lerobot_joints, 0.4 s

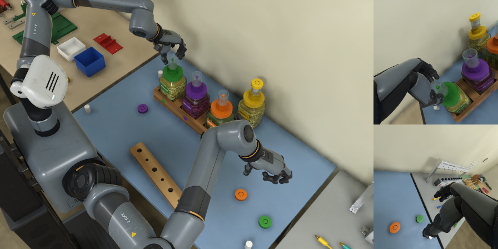R joints 131 113 -121 129 71 -85 82, 499 -420 251, -1 -1 -100, 71 -70 0, 85, tips 17 -4 124, 28 97 125, 6 98 124, -13 40 66. L joints 114 79 -97 106 -91 63 -126, 562 140 235, 1 -2 -100, -100 0 -1, 40, tips 15 -17 123, 26 -74 124, 6 -74 124, -13 -42 58. Torso joints 549. Base. Camera -1 -706 1207, 35 47 -81, 81 -58 1
{"right_j1.pos": 131.1, "right_j2.pos": 112.6, "right_j3.pos": -120.6, "right_j4.pos": 128.7, "right_j5.pos": 71.3, "right_j6.pos": -85.3, "right_j7.pos": 81.6, "right_grip.pos": 89, "right_thumb_x.pos": 16.8, "right_thumb_y.pos": -4.2, "right_thumb_z.pos": 123.6, "right_index_x.pos": 28.2, "right_index_y.pos": 97.4, "right_index_z.pos": 125.2, "right_middle_x.pos": 5.6, "right_middle_y.pos": 97.7, "right_middle_z.pos": 124.4, "right_ring_x.pos": -13.1, "right_ring_y.pos": 40.2, "right_ring_z.pos": 66.4, "left_j1.pos": 114.4, "left_j2.pos": 78.6, "left_j3.pos": -96.7, "left_j4.pos": 105.6, "left_j5.pos": -91.4, "left_j6.pos": 63.4, "left_j7.pos": -126.1, "left_grip.pos": 42, "left_thumb_x.pos": 15.4, "left_thumb_y.pos": -17.3, "left_thumb_z.pos": 122.9, "left_index_x.pos": 26.0, "left_index_y.pos": -74.2, "left_index_z.pos": 124.4, "left_middle_x.pos": 5.6, "left_middle_y.pos": -74.2, "left_middle_z.pos": 124.0, "left_ring_x.pos": -13.4, "left_ring_y.pos": -41.9, "left_ring_z.pos": 58.4, "t1.pos": 548.7, "forward.pos": 0.0, "left.pos": 0.0, "turn_left.pos": 0.0}

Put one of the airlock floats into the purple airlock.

{"right_j1.pos": 131.1, "right_j2.pos": 112.7, "right_j3.pos": -120.6, "right_j4.pos": 128.7, "right_j5.pos": 71.3, "right_j6.pos": -85.3, "right_j7.pos": 81.6, "right_grip.pos": 89, "right_thumb_x.pos": 16.9, "right_thumb_y.pos": -4.2, "right_thumb_z.pos": 123.6, "right_index_x.pos": 27.8, "right_index_y.pos": 96.7, "right_index_z.pos": 125.2, "right_middle_x.pos": 5.6, "right_middle_y.pos": 97.9, "right_middle_z.pos": 124.4, "right_ring_x.pos": -13.2, "right_ring_y.pos": 40.0, "right_ring_z.pos": 65.9, "left_j1.pos": 115.4, "left_j2.pos": 79.0, "left_j3.pos": -95.5, "left_j4.pos": 104.4, "left_j5.pos": -89.6, "left_j6.pos": 65.3, "left_j7.pos": -128.0, "left_grip.pos": 41, "left_thumb_x.pos": 17.0, "left_thumb_y.pos": -20.0, "left_thumb_z.pos": 123.1, "left_index_x.pos": 26.2, "left_index_y.pos": -74.1, "left_index_z.pos": 124.4, "left_middle_x.pos": 5.6, "left_middle_y.pos": -74.7, "left_middle_z.pos": 124.0, "left_ring_x.pos": -13.3, "left_ring_y.pos": -40.3, "left_ring_z.pos": 66.0, "t1.pos": 548.7, "forward.pos": 0.0, "left.pos": 0.0, "turn_left.pos": 0.0}
